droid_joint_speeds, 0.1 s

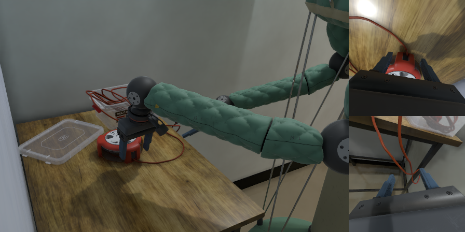R joints -25 0 7 95 69 -17 77, 515 -282 690, 88 15 -44, 37 -82 45, 66. L joints 15 15 -32 92 24 -85 157, 697 76 808, 13 -16 -98, 82 58 1, 74. Torso joints 945. Camera 657 898 1326, -8 -90 -44, -100 8 3

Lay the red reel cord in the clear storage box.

[0.12, 0.02, -0.01, -0.13, 0.03, 0.01, -0.02, 0.42, -0.07, -0.09, 0.14, 0.22, 0.16, 0.15, -0.11, 0.38, -0.003]
